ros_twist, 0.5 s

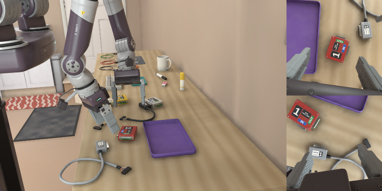R 331 -217 114, 33 8 -94, 47 -88 9, 94. L 415 -69 122, -3 -49 -87, -99 12 -4, 94. Camera 366 -1003 491, 10 93 -34, 99 -12 -4

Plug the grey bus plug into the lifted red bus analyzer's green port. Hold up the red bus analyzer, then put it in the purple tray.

right_twist: {linear: {x: -0.008, y: 0.013, z: -0.017}, angular: {x: 0.03, y: -0.08, z: -0.12}}
right_gripper: {position: 0.094}
left_twist: {linear: {x: -0.001, y: -0.005, z: -0.018}, angular: {x: 0.03, y: 0.02, z: -0.06}}
left_gripper: {position: 0.094}
